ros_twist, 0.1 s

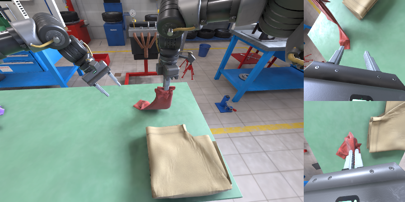R 549 -63 1022, 0 0 -100, -97 -25 0, 5. L 559 186 1002, -6 -52 -86, -57 72 -40, 61. Base. Head 0 45. Camera 132 1 1348, 71 0 -71, 0 -100 0

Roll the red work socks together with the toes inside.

right_twist: {linear: {x: -0.007, y: 0.015, z: 0.041}, angular: {x: -0.01, y: 0.00, z: -0.15}}
right_gripper: {position: 0.003}
left_twist: {linear: {x: -0.020, y: 0.012, z: 0.042}, angular: {x: -0.43, y: 0.40, z: 0.25}}
left_gripper: {position: 0.061}
cmd_vel: {linear: {x: 0.000, y: 0.000}, angular: {z: 0.00}}
head: {pan: 0.00, tilt: 0.00}
